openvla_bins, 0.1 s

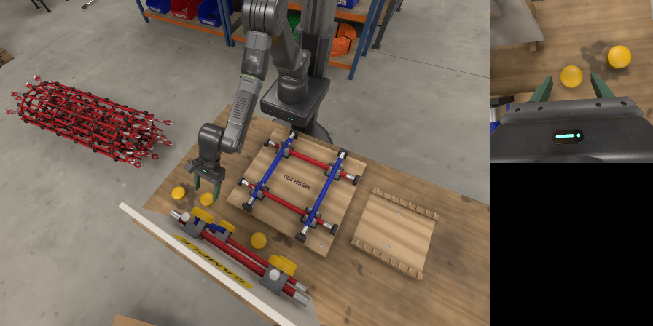R -140 104 853, -17 83 54, -83 -41 37, 75. Base. Camera 817, -12 -51 -85

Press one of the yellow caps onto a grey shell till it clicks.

127 132 132 128 128 129 175 128 128 128
